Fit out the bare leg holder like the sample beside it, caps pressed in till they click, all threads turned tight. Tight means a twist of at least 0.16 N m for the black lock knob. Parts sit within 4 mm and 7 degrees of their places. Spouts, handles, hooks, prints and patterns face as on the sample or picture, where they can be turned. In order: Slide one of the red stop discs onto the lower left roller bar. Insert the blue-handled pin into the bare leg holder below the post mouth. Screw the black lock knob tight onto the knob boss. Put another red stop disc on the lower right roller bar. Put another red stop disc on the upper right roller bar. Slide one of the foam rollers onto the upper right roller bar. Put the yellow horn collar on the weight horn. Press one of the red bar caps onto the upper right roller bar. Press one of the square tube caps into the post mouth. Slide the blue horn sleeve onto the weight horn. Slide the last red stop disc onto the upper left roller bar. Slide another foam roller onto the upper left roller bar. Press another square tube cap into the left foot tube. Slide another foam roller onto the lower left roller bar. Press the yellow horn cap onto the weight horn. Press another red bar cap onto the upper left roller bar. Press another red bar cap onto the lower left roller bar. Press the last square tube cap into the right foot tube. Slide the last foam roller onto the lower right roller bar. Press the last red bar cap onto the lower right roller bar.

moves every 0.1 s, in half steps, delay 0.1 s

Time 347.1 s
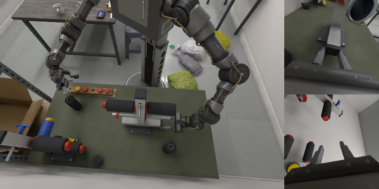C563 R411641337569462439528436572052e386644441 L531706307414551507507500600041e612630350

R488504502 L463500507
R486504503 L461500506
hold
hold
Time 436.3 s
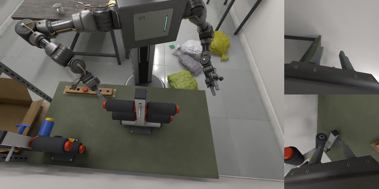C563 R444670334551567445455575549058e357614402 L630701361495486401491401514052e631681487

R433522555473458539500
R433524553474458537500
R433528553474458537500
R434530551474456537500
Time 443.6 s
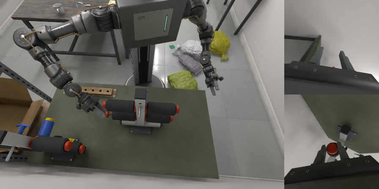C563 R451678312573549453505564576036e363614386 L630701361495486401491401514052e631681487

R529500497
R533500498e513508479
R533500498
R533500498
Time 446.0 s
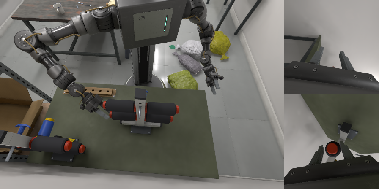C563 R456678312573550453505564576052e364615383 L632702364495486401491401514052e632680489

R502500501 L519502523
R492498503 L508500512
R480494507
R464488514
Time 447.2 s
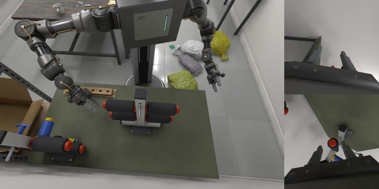C563 R441670319573550453505565576060e357614401 L635702369495486401491401514060e633677493

hold
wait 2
L502500501
hold
hold
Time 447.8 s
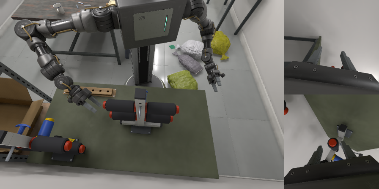C563 R441670319573550453505564576060e357614401 L636702369495486401491401514060e633677493

hold
hold
hold
hold
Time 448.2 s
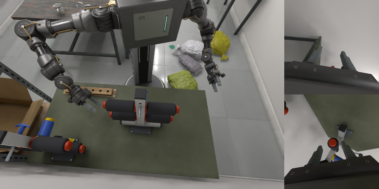C563 R441670319573550453505564576060e357614401 L636702369495486401491401514060e633677493

hold
hold
hold
hold
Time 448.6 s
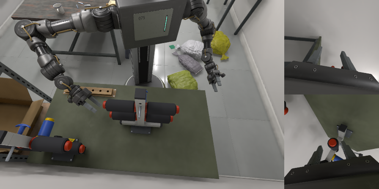C563 R441670319573550453505564576060e357614401 L636702369495486401491401514060e633677493

done
